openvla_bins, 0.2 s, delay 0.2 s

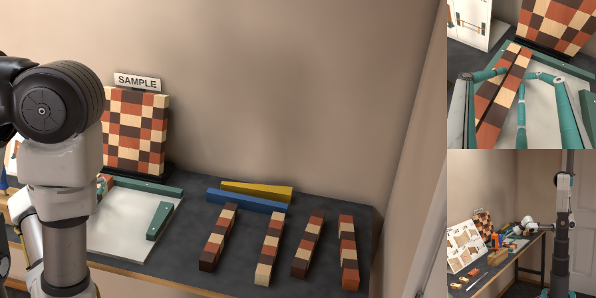R -360 130 1346, 5 17 98, 93 35 -11, 37, tips 0 -44 200, 13 8 200, -13 8 200. Base. Camera 878, 2 -85 -53

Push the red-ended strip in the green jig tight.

137 129 126 128 128 128 52 128 128 128 128 128 128 128 129 128 128 128 128
